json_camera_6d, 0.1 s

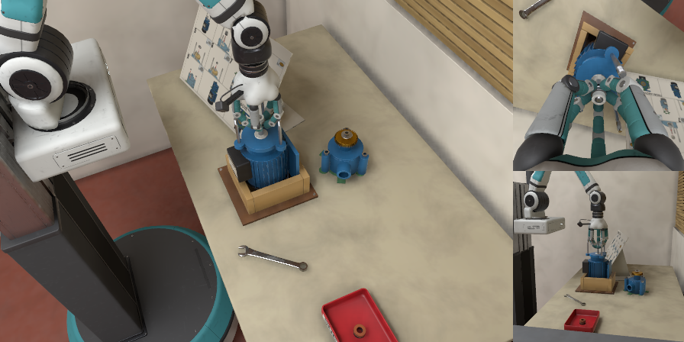R 7 -114 1026, 8 61 78, 12 -79 60, 19, tips 0 -17 146, 17 -5 147, 10 14 146, -11 14 147, -16 -5 147. Base. Camera 973, -8 -62 -78
{"arm": {"position": [0.007, -0.114, 1.026], "rotation": [-0.989, -0.044, 0.138, 0.119, -0.788, 0.604], "gripper": 0.019, "thumb": [0.000, -0.017, 0.146], "index": [0.017, -0.005, 0.147], "middle": [0.010, 0.014, 0.146], "ring": [-0.011, 0.014, 0.147], "little": [-0.016, -0.005, 0.147]}, "base": [0.000, 0.000, 0.000]}

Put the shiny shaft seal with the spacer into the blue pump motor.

{"arm": {"position": [0.007, -0.110, 1.029], "rotation": [-0.989, -0.044, 0.138, 0.119, -0.787, 0.605], "gripper": 0.004, "thumb": [0.000, -0.005, 0.140], "index": [-0.003, -0.002, 0.135], "middle": [0.000, 0.000, 0.136], "ring": [-0.001, -0.001, 0.138], "little": [0.003, 0.001, 0.136]}, "base": [0.000, 0.000, 0.000]}
